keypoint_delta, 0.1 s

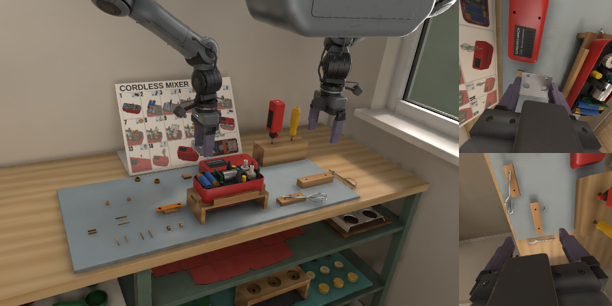R 321 442 1088, 0 100 0, -46 0 89, 94. L -41 506 1056, 0 100 1, 46 1 -89, 57. Base. Camera 642, 3 44 90, 100 -7 0

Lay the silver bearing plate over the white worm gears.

R500500500500499500501499501 L545467476497500505505500491 B500500500
